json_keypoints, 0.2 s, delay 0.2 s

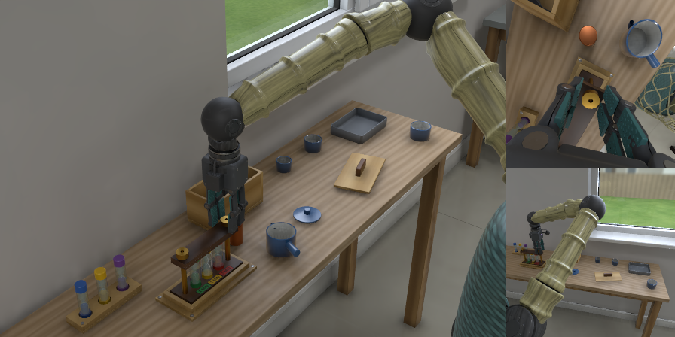R 705 -17 137, 1 0 -100, -100 -5 -1, 35. Camera 11 980 1001, 45 -72 -52, -85 -53 -1
{"arm": {"points": [704.6, -17.2, 257.3, 732.6, -15.9, 137.4, 677.9, -18.4, 137.1]}}

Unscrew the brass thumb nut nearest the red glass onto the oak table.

{"arm": {"points": [704.5, -17.6, 257.3, 724.6, -16.6, 137.4, 685.9, -18.3, 137.2]}}
